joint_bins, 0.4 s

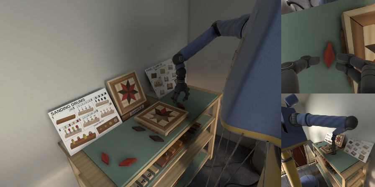R joints 79 66 -109 125 -68 -20 85, 505 -389 57, 0 0 -100, 50 86 0, 42, tips 0 -33 159, 15 32 161, -15 32 161. Torso joints 883. Camera 132 752 773, 49 -74 -46, -86 -51 -10

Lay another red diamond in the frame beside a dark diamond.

123 125 123 122 138 123 122 53 128 133 128 128 124 128 128 124 128 128
